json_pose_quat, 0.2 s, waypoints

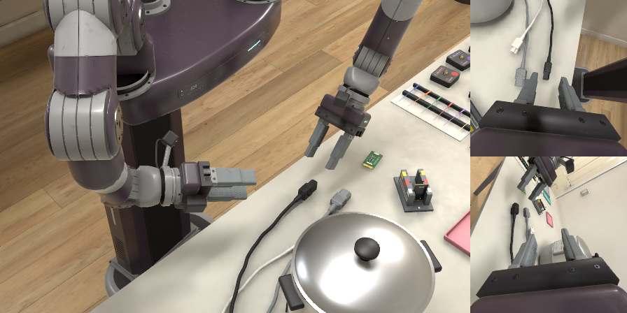R 283 -117 149, 60 77 -21, 36 -2 93, 50. L 316 95 77, -3 -62 -78, -100 4 1, 43. Base. Camera 752 -702 976, -45 54 -71, 77 64 0
{"right": {"position": [0.283, -0.117, 0.149], "rotation": [0.110, 0.361, 0.690, 0.618], "gripper": 0.050}, "left": {"position": [0.316, 0.095, 0.077], "rotation": [0.240, 0.656, -0.680, 0.225], "gripper": 0.043}, "base": [0.000, 0.000, 0.000]}

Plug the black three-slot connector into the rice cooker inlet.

{"right": {"position": [0.283, -0.118, 0.149]}, "left": {"position": [0.316, 0.092, 0.063], "rotation": [0.239, 0.656, -0.680, 0.225], "gripper": 0.038}}
